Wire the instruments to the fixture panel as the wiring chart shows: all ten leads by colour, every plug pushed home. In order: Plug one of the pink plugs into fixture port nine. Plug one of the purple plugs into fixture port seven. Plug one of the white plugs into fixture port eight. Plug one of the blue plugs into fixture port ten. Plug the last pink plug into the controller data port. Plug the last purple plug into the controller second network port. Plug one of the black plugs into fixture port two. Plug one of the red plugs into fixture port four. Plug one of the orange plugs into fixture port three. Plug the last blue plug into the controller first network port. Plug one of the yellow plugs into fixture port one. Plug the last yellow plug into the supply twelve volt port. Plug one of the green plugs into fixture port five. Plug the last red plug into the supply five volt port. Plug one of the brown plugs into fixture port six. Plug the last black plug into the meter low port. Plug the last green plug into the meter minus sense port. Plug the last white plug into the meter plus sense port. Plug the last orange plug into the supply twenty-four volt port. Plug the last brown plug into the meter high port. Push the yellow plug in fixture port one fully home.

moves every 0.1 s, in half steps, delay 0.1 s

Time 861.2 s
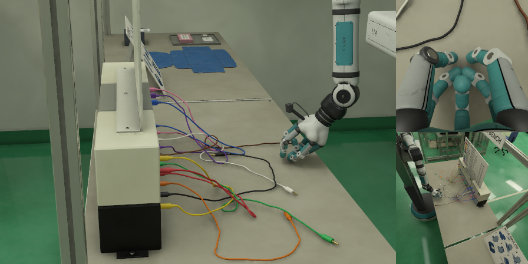C520 R572672669443581513577547543020t500476647i523492647m504507642r513483593l492499642e606519668

R541500489500496500500
R531498490
R522498494500498500500
R513498495
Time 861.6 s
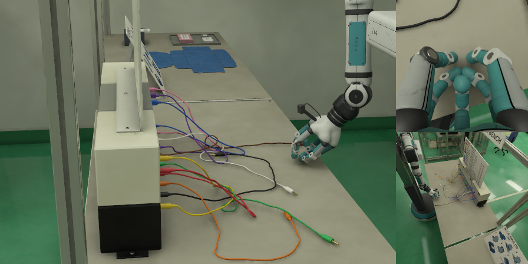C520 R579672668442581512576547545020t500476647i523492647m504507642r513483593l492499642e614520670

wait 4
R499500499
hold
hold
hold
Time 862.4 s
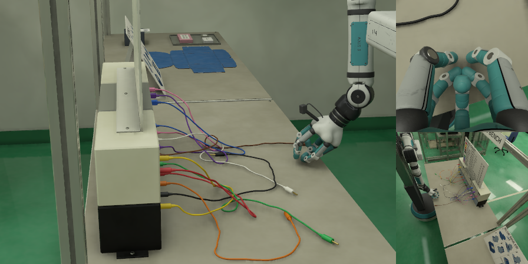C520 R580672667442581512576547545020t500476647i523492647m504507642r513483593l492499642e614520670

R500500497m506507503l492497503
Rm507508504l490496504
Rm507508504l490496504
R499498499l494497502
Rm506508503l490496503
